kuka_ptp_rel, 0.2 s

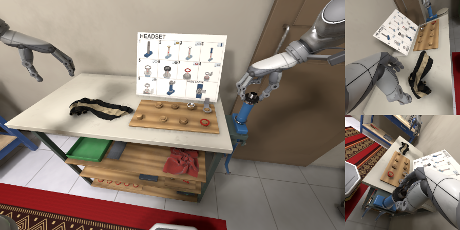R joints 122 83 -109 114 141 -52 -40, 546 -238 131, -1 -1 -100, 21 98 -1, 38, tips 14 23 134, 26 78 135, 7 77 135, -10 44 64. L joints 51 96 -23 98 121 -80 -26, 554 481 177, 0 0 -100, -64 77 0, 81, tips 11 -2 134, 25 -100 136, 7 -100 135, -11 -100 131. Torso joints 483. Base. Head 5 42. Camera 137 8 391, 74 7 -67, 9 -100 0

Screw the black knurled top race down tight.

R: PTP_REL {A1 9.47, A2 1.53, A3 -11.83, A4 9.05, A5 -18.32, A6 10.32, A7 31.28}
R: GRIP(23.4)
R: SET_ring({ring_x 0.0, ring_y 0.1, ring_z -0.9})
L: PTP_REL {A1 0.06, A2 -0.09, A3 -0.04, A4 0.00, A5 -0.10, A6 -0.03, A7 0.06}
L: GRIP(81.2)
